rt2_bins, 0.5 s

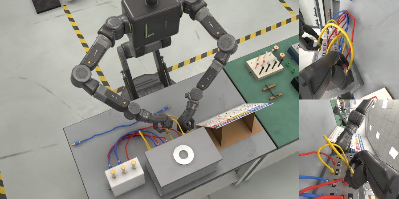R 572 -172 158, 71 19 -68, -1 96 26, 4, tips 18 33 106, 18 59 108, 6 45 63, -10 43 56, -22 42 51. L 587 -52 59, 70 1 -71, -1 100 0, 4, tips 18 -33 106, 18 -59 108, 6 -46 62, -10 -43 56, -22 -42 51. Base. Camera 1173 -534 1745, -45 19 -87, 41 91 -1

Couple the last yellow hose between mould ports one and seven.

0 128 129 128 128 128 128 255 128 128 128 128 128 128 128 128 128 128 128 128 128 128 128 129 130 128 128 128 128 255 128 128 128 128 128 128 128 128 128 128 128 128 128 128 128 128 128 128
